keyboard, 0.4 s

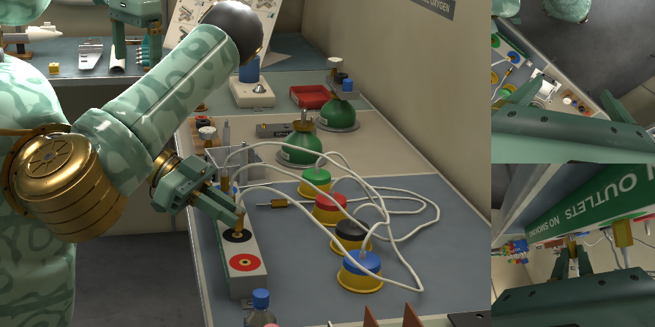R -10 511 901, 83 38 -41, 44 0 90, 16. L -203 342 1206, 0 100 0, -67 0 74, 110. Base. Camera 590, 1 42 91, 100 -2 0

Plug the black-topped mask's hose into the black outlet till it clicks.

R> a1 f13 j1 x16
